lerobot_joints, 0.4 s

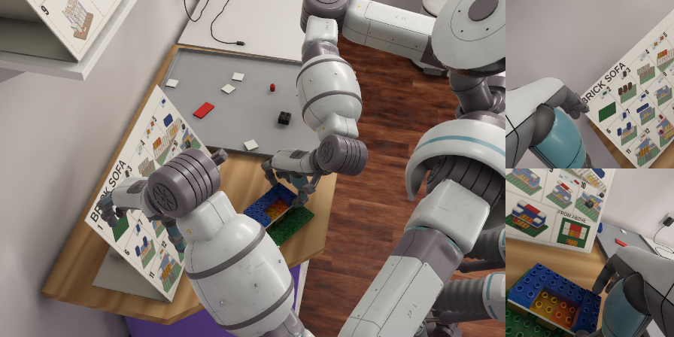R joints 131 -3 -98 123 63 -111 139, 482 214 53, 7 2 -100, 96 -28 7, 38, tips 22 17 149, 24 94 139, 9 56 78. L joints 52 76 27 108 79 -100 12, 578 605 303, 0 0 -100, -100 0 0, 119, tips 21 14 152, 30 -130 154, 6 -130 154. Torso joints 291. Base. Camera 107 1064 1183, 32 -58 -75, -87 -49 1
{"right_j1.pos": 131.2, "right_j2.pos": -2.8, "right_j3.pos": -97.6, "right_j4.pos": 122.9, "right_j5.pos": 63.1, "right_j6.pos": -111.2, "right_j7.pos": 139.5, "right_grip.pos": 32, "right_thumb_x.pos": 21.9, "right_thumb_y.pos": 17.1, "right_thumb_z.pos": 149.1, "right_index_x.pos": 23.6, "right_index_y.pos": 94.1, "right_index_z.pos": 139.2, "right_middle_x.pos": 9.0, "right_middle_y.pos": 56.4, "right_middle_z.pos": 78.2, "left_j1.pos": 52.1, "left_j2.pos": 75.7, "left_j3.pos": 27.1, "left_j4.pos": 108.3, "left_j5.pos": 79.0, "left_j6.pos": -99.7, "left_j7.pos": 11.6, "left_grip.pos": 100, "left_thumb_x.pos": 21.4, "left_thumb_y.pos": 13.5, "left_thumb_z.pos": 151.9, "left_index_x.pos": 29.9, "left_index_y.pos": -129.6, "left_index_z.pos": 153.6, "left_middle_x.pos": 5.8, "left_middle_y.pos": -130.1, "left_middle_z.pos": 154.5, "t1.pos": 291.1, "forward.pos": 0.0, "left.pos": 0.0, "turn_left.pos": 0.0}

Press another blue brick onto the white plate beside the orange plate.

{"right_j1.pos": 130.6, "right_j2.pos": -2.9, "right_j3.pos": -98.4, "right_j4.pos": 122.7, "right_j5.pos": 62.4, "right_j6.pos": -110.9, "right_j7.pos": 139.6, "right_grip.pos": 18, "right_thumb_x.pos": 23.9, "right_thumb_y.pos": 35.1, "right_thumb_z.pos": 146.1, "right_index_x.pos": 25.6, "right_index_y.pos": 80.1, "right_index_z.pos": 136.2, "right_middle_x.pos": 9.0, "right_middle_y.pos": 55.4, "right_middle_z.pos": 80.2, "left_j1.pos": 52.2, "left_j2.pos": 75.8, "left_j3.pos": 26.9, "left_j4.pos": 108.2, "left_j5.pos": 79.1, "left_j6.pos": -99.6, "left_j7.pos": 11.6, "left_grip.pos": 100, "left_thumb_x.pos": 21.4, "left_thumb_y.pos": 13.5, "left_thumb_z.pos": 151.9, "left_index_x.pos": 29.9, "left_index_y.pos": -129.6, "left_index_z.pos": 153.6, "left_middle_x.pos": 5.7, "left_middle_y.pos": -130.1, "left_middle_z.pos": 154.5, "t1.pos": 290.7, "forward.pos": 0.0, "left.pos": 0.0, "turn_left.pos": 0.0}
